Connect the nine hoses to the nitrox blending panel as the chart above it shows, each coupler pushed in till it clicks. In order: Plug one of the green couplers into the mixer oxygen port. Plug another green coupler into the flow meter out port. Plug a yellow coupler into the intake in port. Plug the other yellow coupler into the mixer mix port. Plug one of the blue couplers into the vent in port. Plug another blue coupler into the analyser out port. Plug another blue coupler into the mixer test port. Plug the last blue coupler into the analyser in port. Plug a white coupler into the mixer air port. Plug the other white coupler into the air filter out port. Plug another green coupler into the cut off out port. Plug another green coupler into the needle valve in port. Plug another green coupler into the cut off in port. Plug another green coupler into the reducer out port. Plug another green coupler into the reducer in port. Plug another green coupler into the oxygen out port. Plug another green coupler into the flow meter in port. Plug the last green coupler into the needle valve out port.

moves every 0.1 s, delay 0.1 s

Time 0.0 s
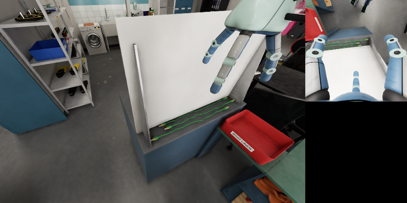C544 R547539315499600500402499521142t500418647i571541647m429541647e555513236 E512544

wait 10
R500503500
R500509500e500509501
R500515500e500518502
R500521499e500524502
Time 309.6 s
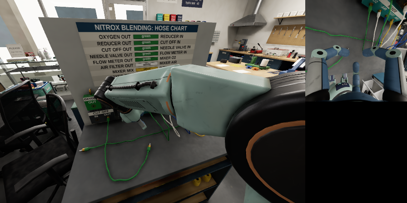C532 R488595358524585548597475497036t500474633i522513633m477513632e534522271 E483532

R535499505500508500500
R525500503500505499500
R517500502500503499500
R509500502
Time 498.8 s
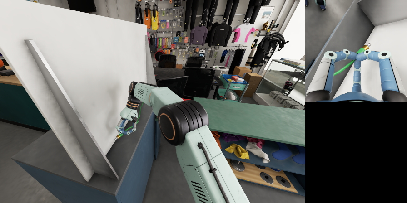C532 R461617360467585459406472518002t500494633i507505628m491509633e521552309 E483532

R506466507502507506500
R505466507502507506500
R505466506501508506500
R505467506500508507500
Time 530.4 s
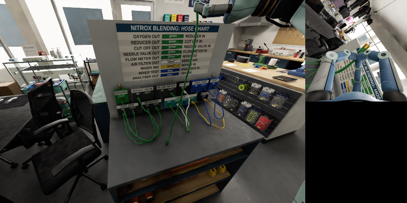C532 R532486356407495535533450580001t500495634i506506629m493511634e549518263 E483532

R529537508492509485500
R525536506492509485500
R523536505492510485500
R522534505491511486500
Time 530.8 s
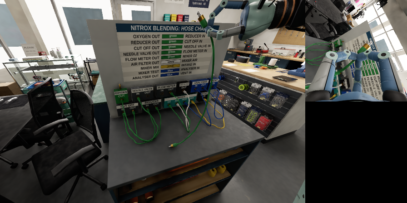C532 R546504360415522547533452581001t500495634i506506629m494511635e551519264 E483532

R522533505491512487500
R522533505490513488500
R522531506490514490500
R522529507491514491500
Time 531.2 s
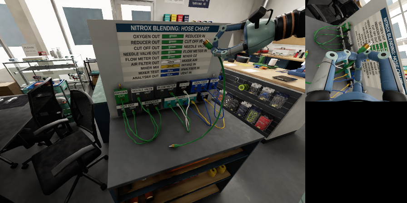C532 R556520363430543557540457581001t500495634i506506629m494511635e548518262 E483532

R522528507491515492500
R522528507491516493500
R522528508491517493500
R522527508491517494500
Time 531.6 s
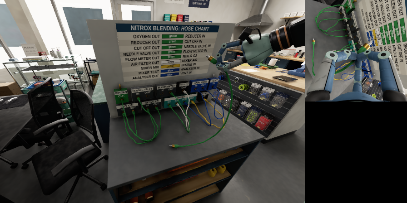C532 R567533366449558564553463576001t500495634i506506629m494511635e547518260 E483532

R522526508491516494500
R521527509491516494500
R518529511491517495500
R514531513491517495500
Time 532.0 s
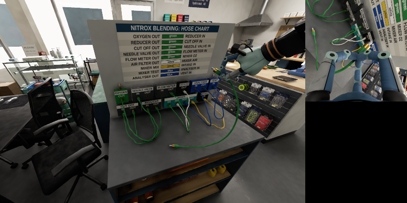C532 R576545370469570565567468566001t500495634i506506629m494511635e547518259 E483532

R506536515490516495500
R496540518491514495500
R482540520492510495500
R469538520494506496500
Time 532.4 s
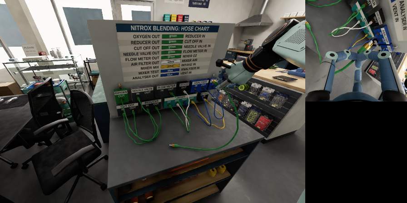C532 R578562376488580559579471555001t500496634i506506629m494511635e548518262 E483532

R461533519496502498500
R457528518497499500500
R456527519498498500500
R455528521498497500500
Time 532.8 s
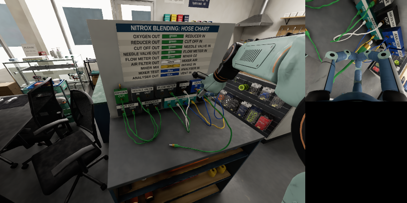C532 R561576385492584554579472555001t500496634i506506629m494511635e548519267 E483532

R457526522497498500500
R458526524497499500500
R461526526497500500500
R461527529497501500500
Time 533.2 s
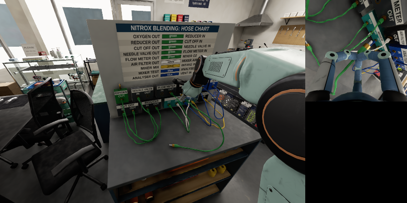C532 R545586393491586550577474558001t500496634i506506629m494511635e547522275 E483532

R464525534498501500500
R467523536498501500500t500519484i486490487m521481476
R475518534499501500500t500521482i484489484m522480473
R483512532500501500500
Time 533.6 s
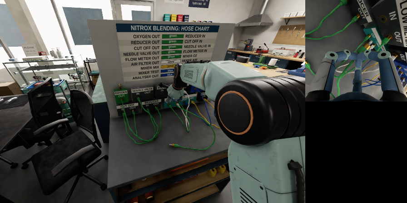C532 R527598409493589546578476558001t500496634i506506629m494511635e542534296 E483532

R490506524
R494504518t500519483i485489486m521480475
R498501509t500518485i487490488m519481478
Rt500516487i489492491m517483481
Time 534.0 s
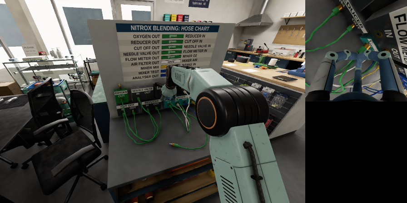C532 R523601418493589546579476557001t500496634i506506629m494511635e541540303 E483532

hold
hold
R500500500
hold
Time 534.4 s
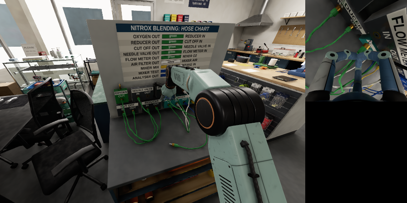C532 R523601419493588546579476557001t500496634i507506629m494511635e541540304 E483532

hold
hold
hold
hold
